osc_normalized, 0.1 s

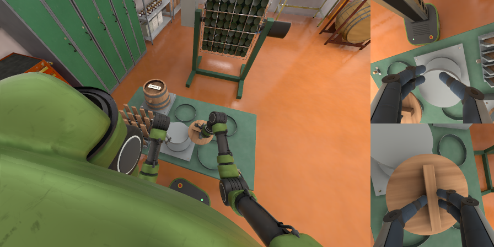R 493 132 220, 30 34 -89, 93 8 35, 16, tips 0 -17 145, 12 16 146, -12 16 146. L 301 306 265, -4 -21 -98, 19 96 -22, 26, tips 0 22 146, 12 -21 146, -12 -21 146. Base. Camera 91 34 1004, 44 25 -86, 50 -87 0

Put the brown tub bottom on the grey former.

[-0.081, 0.142, -0.013, -0.053, 0.042, 0.019, 0.99, 0.000, 0.000, 0.000, 0.000, 0.000, 0.000, 0.000, 0.000, 0.000, 0.000, 0.002, -0.001, 0.000, 0.000, 0.000, 0.58, 0.000, 0.000, 0.000, 0.000, 0.000, 0.000, 0.000, 0.000, 0.000, 0.000, 0.000, 0.000]
